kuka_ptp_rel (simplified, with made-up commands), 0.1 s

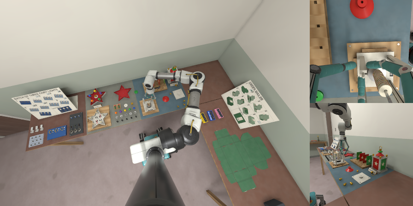R joints 90 38 -105 98 -93 77 93, 485 -113 137, -1 -3 -100, -84 54 -1, 25, tips 0 -19 200, 16 9 200, -17 10 200. Torso joints 423. Base. Camera 39 -23 1142, 35 -10 -93, -28 -96 0

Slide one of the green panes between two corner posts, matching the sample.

PTP_REL {A1 0.05, A2 1.16, A3 0.36, A4 -2.29, A5 0.59, A6 0.30, A7 0.87}
GRIP(24.6)
